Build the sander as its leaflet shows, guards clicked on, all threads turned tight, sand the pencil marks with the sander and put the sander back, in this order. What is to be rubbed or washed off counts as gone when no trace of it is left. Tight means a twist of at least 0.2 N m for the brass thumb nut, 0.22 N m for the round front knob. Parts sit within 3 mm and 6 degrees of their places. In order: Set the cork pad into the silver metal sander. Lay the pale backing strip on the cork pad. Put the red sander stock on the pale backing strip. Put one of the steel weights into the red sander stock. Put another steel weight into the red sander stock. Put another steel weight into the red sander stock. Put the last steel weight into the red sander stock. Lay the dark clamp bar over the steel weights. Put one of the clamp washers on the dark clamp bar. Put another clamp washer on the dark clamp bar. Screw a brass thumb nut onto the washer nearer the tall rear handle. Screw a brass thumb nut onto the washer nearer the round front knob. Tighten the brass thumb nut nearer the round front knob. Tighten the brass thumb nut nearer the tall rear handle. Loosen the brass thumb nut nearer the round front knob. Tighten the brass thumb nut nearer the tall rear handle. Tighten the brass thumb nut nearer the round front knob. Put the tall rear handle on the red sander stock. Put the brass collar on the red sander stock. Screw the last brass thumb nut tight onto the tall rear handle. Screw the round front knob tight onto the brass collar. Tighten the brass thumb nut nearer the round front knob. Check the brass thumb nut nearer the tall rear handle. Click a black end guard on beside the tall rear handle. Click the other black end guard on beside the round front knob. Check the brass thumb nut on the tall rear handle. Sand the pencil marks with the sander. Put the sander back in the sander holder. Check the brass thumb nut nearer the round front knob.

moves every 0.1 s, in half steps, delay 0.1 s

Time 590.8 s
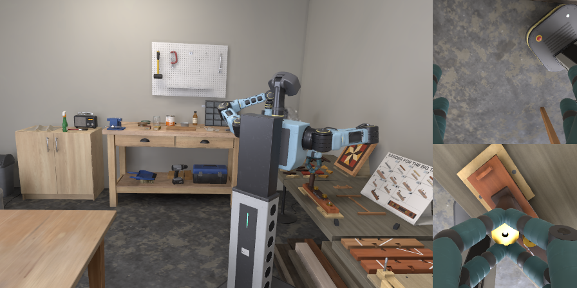C512 R651627685500600500572500430000t519494631i519505630m481507630r481496630e694560623 L588576740500600500516500401111t518566631i519434631m481434631r481566631e517549740

R500498498500658500500
R500498498500658498500
R500500498500658498500
R500500498500660500500t499508497
R500502498500660500500m500488495
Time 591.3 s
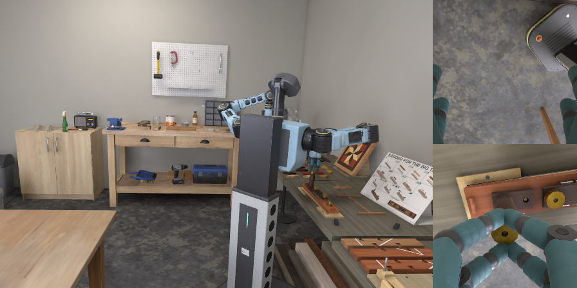C512 R651627685500600500472500404000t519495630i519504630m481508630r481499629e694559623 L588576740500600500516500401111t518566631i519434631m481434631r481566631e518550740

R500502500500660500500
R500504498500660500500e497492505
R500502498500660500500
R499502496500658500500
R500502498500658500500r500506497
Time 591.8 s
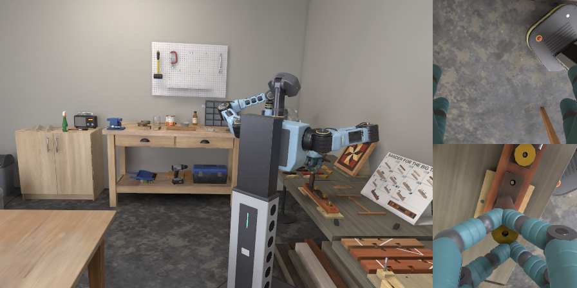C512 R651627685500600500402500480000t519493632i519503630m481510632r481501627e694558623 L588576740500600500516500401111t518566631i519434631m481434631r481566631e518549740

R501502498500652500500
R501502498500612500500
hold
R498502499500526500500t500511495m500483492
hold
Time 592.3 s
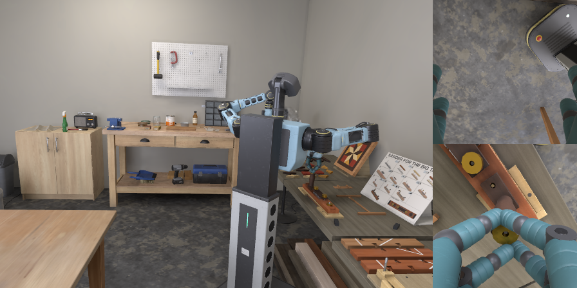C512 R651627685500600500417500556000t518492632i519502629m481511632r481502627e694558623 L588576740500600500516500401111t518566631i519434631m481434631r481566631e518550740

R500500498500496500500
hold
hold
hold
hold
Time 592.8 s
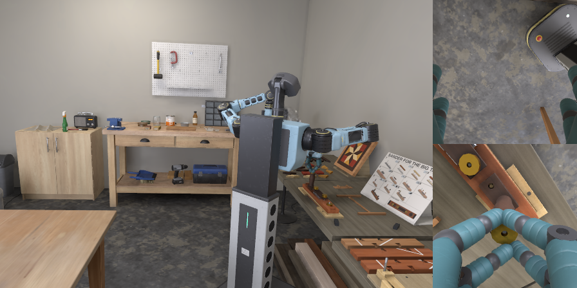C512 R651627685500600500417500556000t518493632i519504630m481511632r481501627e694558623 L588576740500600500516500401111t518566631i519434631m481434631r481566631e518550740

Rt500509495i500492496m500486493r500503499
R501498498t500499498i500502499m500496496r500492502
Rt500487499i500516501m500509499r500479504
Rt500482500i500521502m500514499r500474504
hold
Rt500492500
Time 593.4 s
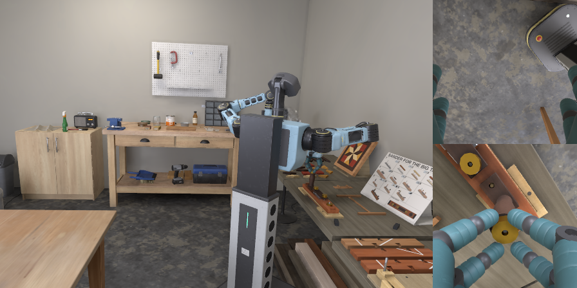C512 R651627685500600500417500555022t518480631i519518631m481519631r481483631e694558623 L588576740500600500516500401111t518566631i519434631m481434631r481566631e518550740

hold
hold
hold
hold
R500500500500484500500
R502500508500450500500
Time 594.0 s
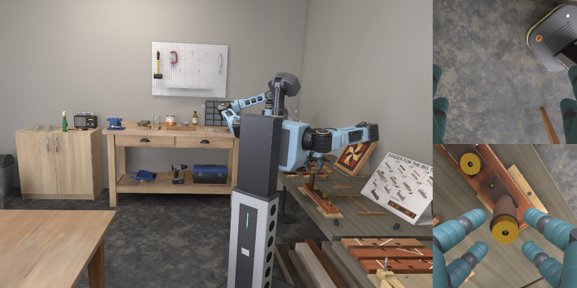C512 R651627685500600500416500554033t518475631i519525631m481525631r481475631e694558623 L588576740500600500516500401111t518566631i519434631m481434631r481566631e518549740

R501500514500416500500
R499498521500394500500
R495498520500386500500
R487500515500382500500
R483504506500382500500e494500516
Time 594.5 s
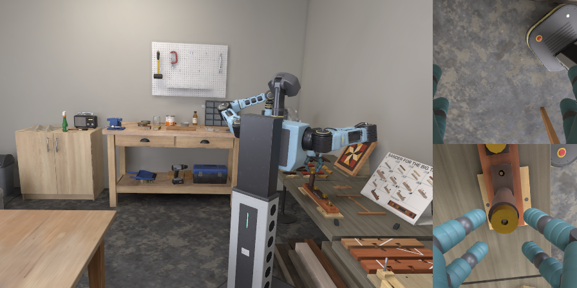C512 R651627689500600500400500491033t518475631i519525631m481525631r481475631e693559626 L588576740500600500516500401111t518566631i519434631m481434631r481566631e518549740

R481510498500382502500
R486512493500398502500
R490510494500432500500
hold
R497500497502488500500
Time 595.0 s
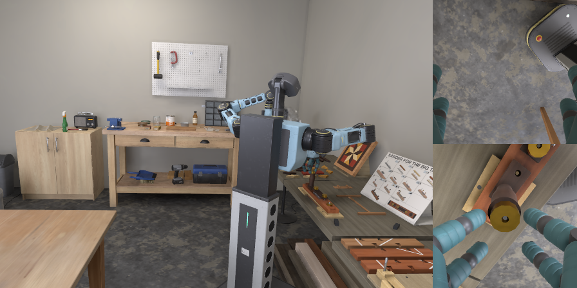C512 R648628688500600499423500436033t518475631i519525631m481525631r481475631e692560628 L588576740500600500516500401111t518566631i519434631m481434631r481566631e518550740

hold
hold
Rt500504500i500495500m500496500r500505500
R501500498t500505500i500494500m500495500
Rr500505500
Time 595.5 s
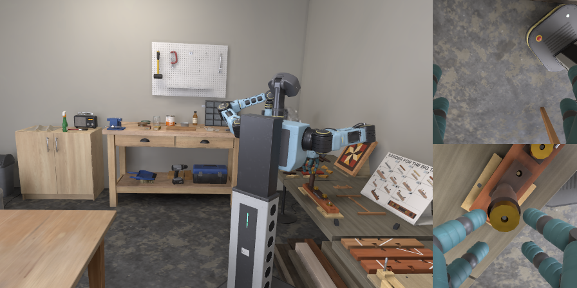C512 R648628688500600500424500434028t518478631i519522631m481523631r481478631e692560628 L588576740500600500516500401111t518566631i519434631m481434631r481566631e518550740

Rt500505500i500494500m500495500r500505500
Rt500505500i500499500m500495500r500505500
Rt501500500r500505500
Rt500499500m500495500r500505500
Rm500495500r500505500
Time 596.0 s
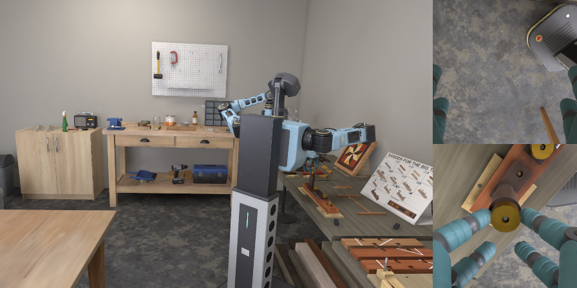C512 R648628688500600500424500435024t519480631i519521632m481516631r481484631e692560627 L588576740500600500516500401111t518566631i519434631m481434631r481566631e518550740

Rr500505500
Rm500495500r500505500
Rm500495500r500505500
Rr500505500
Rm500495500r500505500
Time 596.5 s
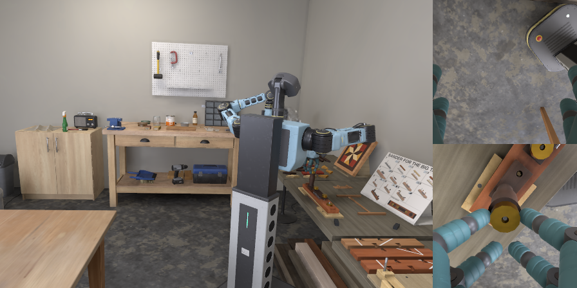C512 R648628688500600500424500435025t519480631i519521632m481510631r481491631e692560627 L588576740500600500516500401111t518566631i519434631m481434631r481566631e518550740

Rm500495500r500505500
Rm500495500
Rt500510496i500483494m500487493r500514493
Rt500519492i500470486m500475484r500526483
Rt500517493i500473487m500478485r500523484
R500498498t500518492i500470485m500475483r500526482
Rt500521491i500467482m500472480r500529479
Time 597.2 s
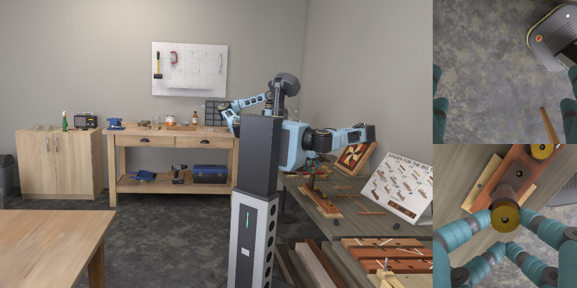C512 R648629688500600500424500435019t519483630i519518631m481505630r481496630e692560627 L588576740500600500516500401111t518566631i519434631m481434631r481566631e518550740

Rt500523489i500464479m500469477r500532476
Rt500525487i500461475m500466473r500534472
Rt500526486i500459473m500465471r500535470
hold
Rt500526487r500535471
hold
R500498498500502500500
R500498498500504500500
R501498498500506500500
R501498498500508498500
R501498498500510498500
R502498500500512498500
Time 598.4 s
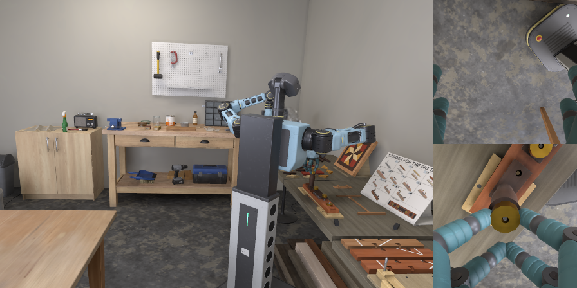C512 R648629689500600500422500438018t519483630i519518631m481505630r481496630e692560628 L588576740500600500516500401111t518566631i519434631m481434631r481566631e518550740

R502498500500512500500
R502498500500512500500
R501498498500514500500
R502498500502514500500
R502498500502514500500
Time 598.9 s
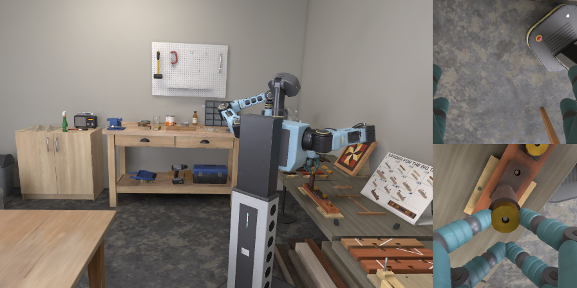C512 R648629689500600500417500444018t519483630i519518631m481505630r481496630e692560628 L588576740500600500516500401111t518566631i519434631m481434631r481566631e518550740

R502498500502514500500
hold
R500498498500508500500
R500498498500506500500
R500498498500506500500
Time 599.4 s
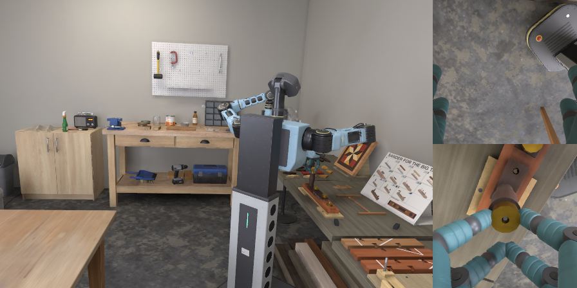C512 R649629689500600500413500450018t519483630i519518631m481505630r481496630e692560627 L588576740500600500516500401111t518566631i519434631m481434631r481566631e518550740

R500500498500498500500
hold
hold
hold
hold
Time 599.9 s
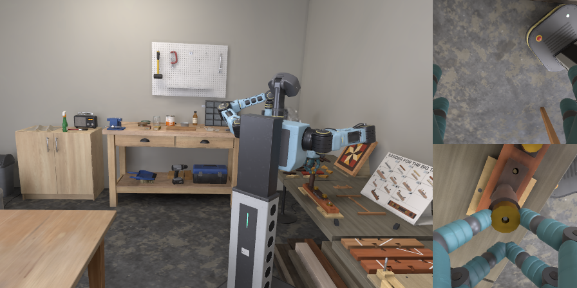C512 R649629689500600500414500450018t519483630i519518631m481505630r481496630e692560627 L588576740500600500516500401111t518566631i519434631m481434631r481566631e518550740

R500498498500504500500
R500498498502506500500
R501498498502508500500
R501498498502508500500
R501498498500510500500
R501500498500510500500
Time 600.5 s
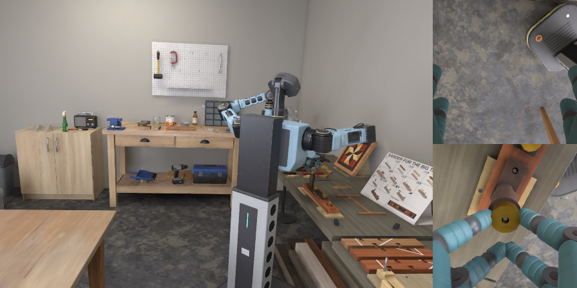C512 R649629689500600501412500453018t519483630i519518631m481505630r481496630e693560627 L588576740500600500516500401111t518566631i519434631m481434631r481566631e518550740

R501500498500510500500
R501500498500508500500
R500498498500508500500t500525488i501459472m500465472
hold
R500498498500506500500
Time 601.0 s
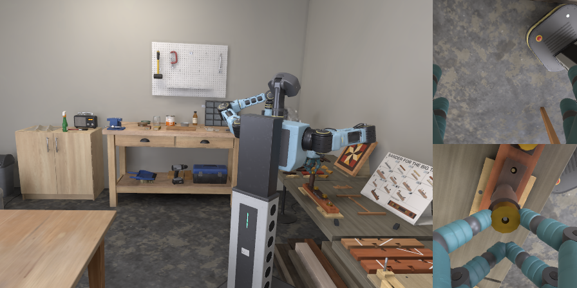C512 R649629689499600500409500458018t518483630i519518631m481505630r481496630e693560627 L588576740500600500516500401111t518566631i519434631m481434631r481566631e518550740

R500498500500506500500
hold
R500498500500506500500
hold
R501500498502506500500
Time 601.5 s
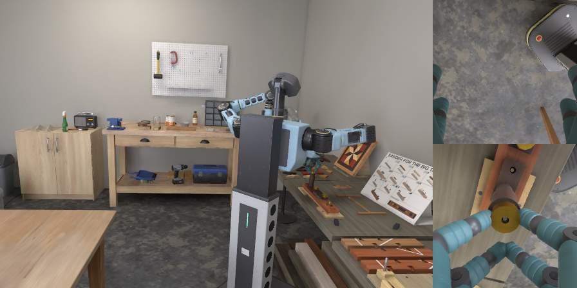C512 R649629689499600500408499460018t518483630i519517631m481505630r481496630e693560627 L589576740500600500516500401111t518566631i519434631m481434631r481566631e518550740

R501500498501506498500
R501498498500506498500
R500498498500506500500
R500500498500500500500
hold
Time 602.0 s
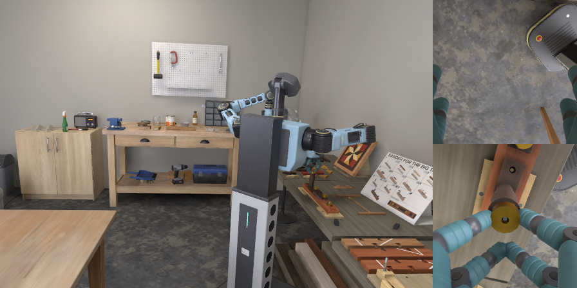C512 R649629689500600500407500463018t518483630i519517631m481505630r481496630e693560627 L588576740500600500516500401111t518566631i519434631m481434631r481566631e518550740

hold
hold
hold
R501500498500504500500
R501498498500506500500
R501498498500508500500
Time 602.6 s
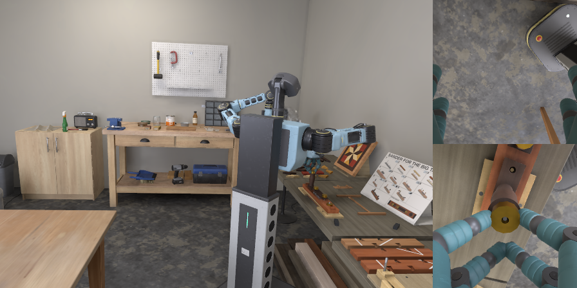C512 R649629689500600500407500463018t518483630i519517631m481505630r481496630e693560627 L588576740500600500516500401111t518566631i519434631m481434631r481566631e518550740

R501500498502510500500
R501500498502510500500
R501500498502512500500
hold
hold
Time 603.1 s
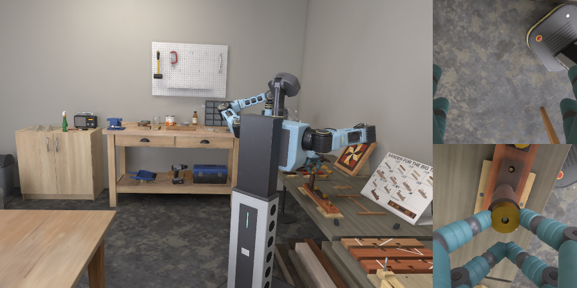C512 R650629689500600501405500468018t518483630i519517631m481505630r481496630e693560627 L588576740500600500516500401111t518566631i519434631m481434631r481566631e518550740

hold
hold
R500500498500502500500
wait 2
R501498498500504500500
R501498498500506500500
hold
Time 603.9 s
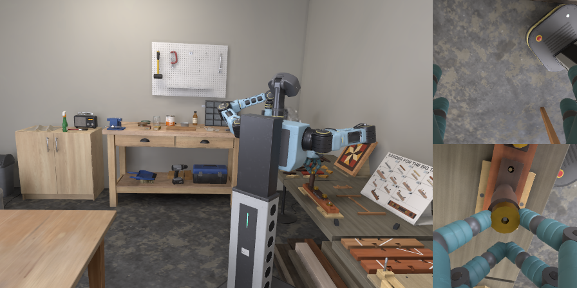C512 R650629689500600501405500470018t517483630i519517631m481505630r481496630e693560627 L588576740500600500516500401111t518566631i519434631m481434631r481566631e518550740

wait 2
R500500498t501519492i499467481m500472480r500528480
Rt500507498i500488496m500490495r500511495
Rt500499500i500501500m500501500r500499500
Rt500497500i500503500m500503500r500497500
Rt500495500i500505500m500505500r500495500
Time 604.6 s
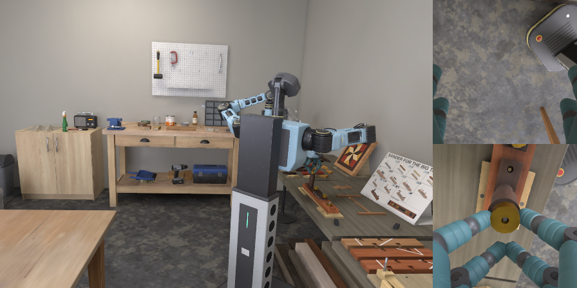C512 R650629689500600500404500471022t517481630i519520631m481508630r481494631e693560627 L588576740500600500516500401111t518566631i519434631m481434631r481566631e518550740

Rt501490500i500509500m500516500r500483500
Rt501491501m500516501r500483501
R500498498t501497501i500502500
Rt500502501
Rt500503500m500503500r500497500
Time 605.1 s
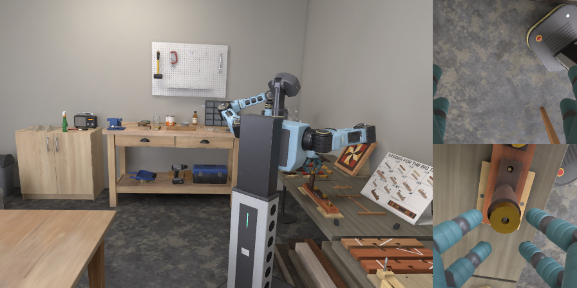C512 R650629689500600500404500472037t518473631i519526631m481523631r481477631e693560627 L588576740500600500516500401111t518566631i519434631m481434631r481566631e518550740

hold
hold
Rt500505500i500495500m500495500r500506500
hold
Ri500495500
Rt500505500i500495500m500495500r500506500
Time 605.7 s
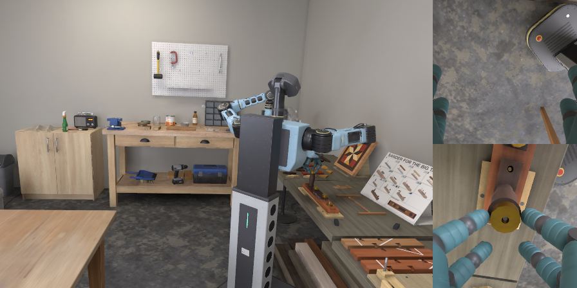C512 R650629689500600501404500472025t518479631i519521631m481520631r481481631e693560627 L588576740500600500516500401111t518566631i519434631m481434631r481566631e518550740

Ri500495500m500495500r500506500
Rt500505500i500499500m500495500r500506500
Rt500499500m500495500r500506500
Rm500495500r500506500
Rm500495500r500506500
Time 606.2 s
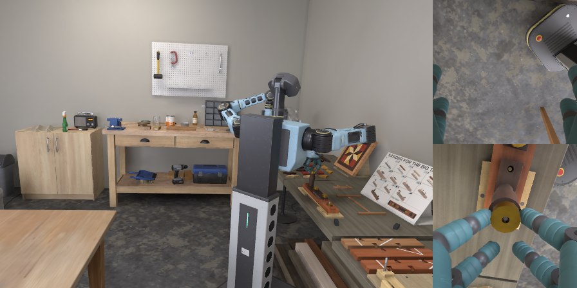C512 R650629689500600500404500472023t518481631i519520632m481514631r481489631e693560627 L588576740500600500516500401111t518566631i519434631m481434631r481566631e518550740

Rm500495500r500506500
Rm500495500r500506500
Rm500495500
Rm500495500
Rt500506498i500491497m500492496r500509495
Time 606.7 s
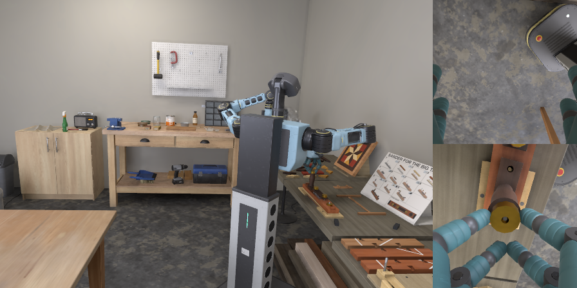C512 R650629689500600500404500472024t518480631i519520631m481508632r481494632e693560627 L588576740500600500516500401111t518566631i519434631m481434631r481566631e518550740

Rt500517493i500474489m500477486r500524485
Rt500526487i500462477m500466473r500536471
Rt500527486i500459474m500463470r500538468
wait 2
R500498498500502500500
R501498498500506500500
R501498498500508500500
R501498498500510500500
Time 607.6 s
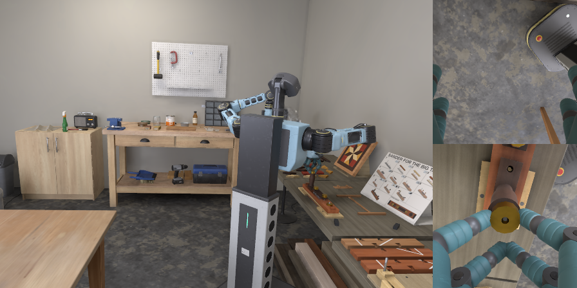C512 R650629689500600501404500473018t518483630i519518631m481506630r481496631e693560627 L588576740500600500516500401111t518566631i519434631m481434631r481566631e518550740

R501498498500510500500
R501498498500512500500
R501498498500514500500
R501498498500514498500
R501498498500512498500
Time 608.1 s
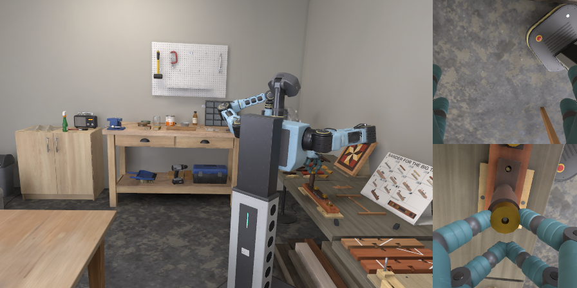C512 R650629689499600500402499480018t517483630i519518631m481506630r481496631e693560627 L588576740500600500516500401111t518566631i519434631m481434631r481566631e518550740

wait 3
R500498498
hold
hold
R500498498502504500500
R501498498502506500500
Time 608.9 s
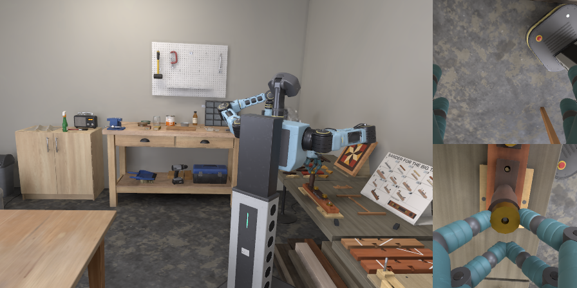C512 R650629689500600500401500484018t517483630i519518631m481506630r481496631e693560627 L588576740500600500516500401111t518566631i519434631m481434631r481566631e518550740

R501498498500510500500
R501498498500510500500
R501498498500512500500
R501498498500510500500i499460473
hold
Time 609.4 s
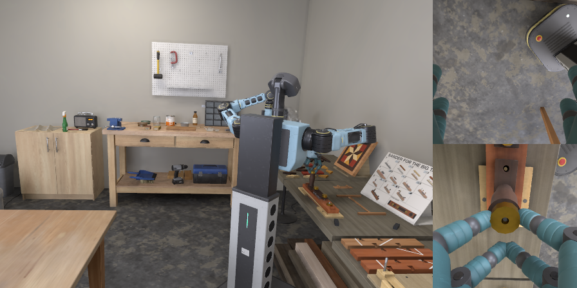C512 R651629689500600501401500490018t517483630i519518631m481506630r481496631e693560627 L588576740500600500516500401111t518566631i519434631m481434631r481566631e518550740

hold
hold
R500498498500504500500i499460473
R500498498500506500500i499460473
R501498498500508500500i499460473
R501498498500510500500t502526487i499460473
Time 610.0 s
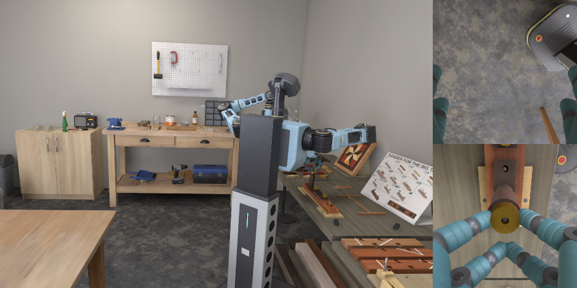C512 R651629689500600500400500492018t517483630i519518631m481506630r481496631e693560627 L588576740500600500516500401111t518566631i519434631m481434631r481566631e518550740

Ri498460473
Ri498460473
Ri498460473
Ri498460473
Rt500525487i498460473
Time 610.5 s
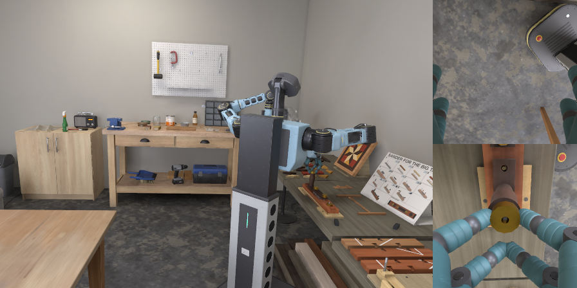C512 R651629689500600500400500496019t519483630i519518631m481506630r481496631e693560626 L588576740500600500516500401111t518566631i519434631m481434631r481566631e518550740

Ri499460473
Rt500514495i499477490m500480488r500521487
Rt501500500i500501500m500499500r500499500
Rt500498500i500502500m500502500r500498500
Rt500496500i500504500m500504500r500496500
Rt500491500i500509500m500515500r500486500
Rt500489501i500509500m500516501r500482500
Rt500494501i500504500
Rt499501501i500499500
